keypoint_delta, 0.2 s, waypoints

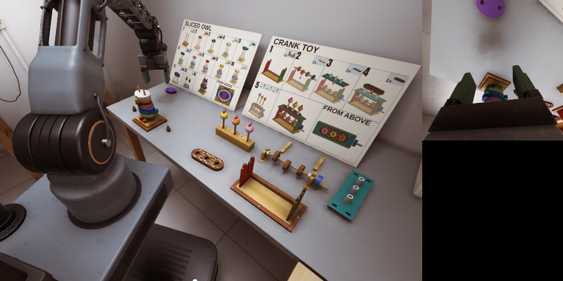R -226 364 786, 0 100 -1, 100 0 -6, 72. Base. Camera 1227, -1 67 75, 100 2 0

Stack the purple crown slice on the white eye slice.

R509528541497500521501501484 B500500500
